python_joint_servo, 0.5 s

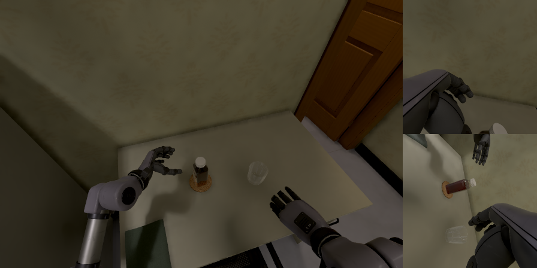R joints 1 40 132 -145 71 149, 446 -247 964, 46 -33 -82, 66 75 6, 96, tips 15 -12 123, 26 106 124, 5 106 125, -16 106 121, -40 102 103. L joints 16 11 96 -144 50 -136, 617 119 964, 38 -77 -52, -90 -44 0, 74, tips 15 -2 124, 24 -91 126, 5 -91 125, -15 -91 122, -37 -89 109. Torso joints 436. Base. Head 3 49. Camera 238 4 1547, 66 3 -75, 5 -100 0
right.servo_j([0.009, 0.695, 2.307, -2.534, 1.245, 2.600])
right.gripper.move(0.096)
right.move_thumb(0.015, -0.012, 0.123)
right.move_index(0.026, 0.106, 0.124)
right.move_middle(0.005, 0.106, 0.125)
right.move_ring(-0.016, 0.106, 0.121)
right.move_little(-0.040, 0.102, 0.103)
left.servo_j([0.271, 0.184, 1.679, -2.508, 0.879, -2.372])
left.gripper.move(0.074)
left.move_thumb(0.015, -0.002, 0.124)
left.move_index(0.024, -0.091, 0.126)
left.move_middle(0.005, -0.091, 0.125)
left.move_ring(-0.015, -0.091, 0.122)
left.move_little(-0.037, -0.089, 0.109)
torso.move(0.436)
base.move(0.000, 0.000, 0.000)
head.move(0.051, 0.851)

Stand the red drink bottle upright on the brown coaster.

right.servo_j([0.009, 0.694, 2.308, -2.535, 1.247, 2.600])
left.servo_j([0.282, 0.217, 1.717, -2.495, 0.919, -2.336])
left.move_thumb(0.015, -0.001, 0.124)
left.move_index(0.024, -0.090, 0.126)
left.move_middle(0.005, -0.090, 0.125)
left.move_ring(-0.015, -0.092, 0.122)
